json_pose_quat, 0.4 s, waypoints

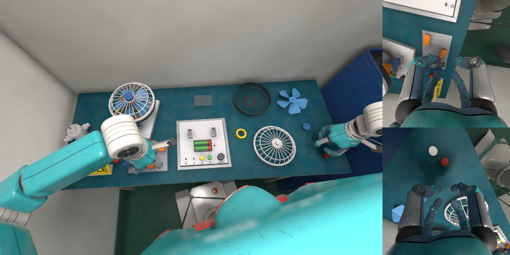R 210 -412 76, 0 1 -100, 12 99 1, 28, tips 0 -21 123, 21 0 123, 0 21 123, -21 0 123. L 319 195 151, 0 0 -100, -74 -67 0, 35, tips 0 24 123, 24 0 124, 0 -24 123, -24 0 124. Base. Camera 168 91 694, 37 -9 -93, -29 -96 -2
{"right": {"position": [0.210, -0.412, 0.076], "rotation": [0.000, -0.062, -0.998, -0.005], "gripper": 0.028, "thumb": [0.000, -0.021, 0.123], "index": [0.021, 0.000, 0.123], "middle": [0.000, 0.021, 0.123], "ring": [-0.021, 0.000, 0.123]}, "left": {"position": [0.319, 0.195, 0.151], "rotation": [0.001, 0.913, -0.408, -0.001], "gripper": 0.035, "thumb": [0.000, 0.024, 0.123], "index": [0.024, 0.000, 0.124], "middle": [0.000, -0.024, 0.123], "ring": [-0.024, 0.000, 0.124]}, "base": [0.000, 0.000, 0.000]}

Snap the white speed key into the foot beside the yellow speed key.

{"right": {"position": [0.179, -0.461, 0.057], "rotation": [-0.001, -0.347, -0.938, -0.004], "gripper": 0.029}, "left": {"thumb": [0.000, 0.025, 0.124]}}
